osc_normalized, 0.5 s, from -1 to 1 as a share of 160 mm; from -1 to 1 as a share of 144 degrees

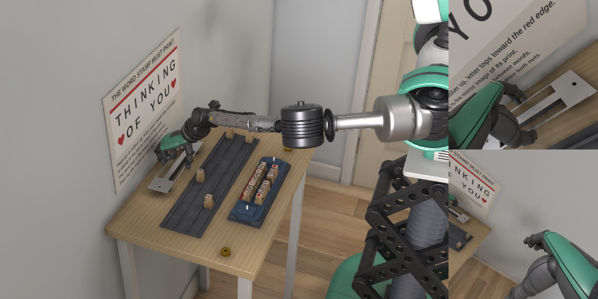R 442 -179 1277, 0 0 -100, 100 0 0, 96, tips 15 -12 123, 21 106 124, 4 106 125, -13 107 122, -28 104 102. L 689 226 869, 1 -1 -100, -100 0 -1, 56, tips 15 -11 125, 24 -83 126, 7 -83 125, -9 -40 59, -21 -40 54. Base. Camera 45 1426 1939, 30 -74 -60, -92 -38 0

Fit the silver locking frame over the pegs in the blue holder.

[0.000, 0.000, 0.000, 0.000, 0.000, 0.000, -1.00, 0.000, 0.000, 0.000, 0.000, 0.000, 0.000, 0.000, 0.000, 0.000, 0.000, 0.000, 0.000, 0.000, 0.000, 0.000, -0.048, 0.000, 0.165, 0.000, 0.000, 0.000, 0.14, -0.006, -0.007, -0.001, 0.000, 0.000, 0.000, 0.000, 0.000, 0.000, -0.002, -0.008, -0.007, -0.002, -0.006, -0.003, 0.000, 0.000, 0.000]
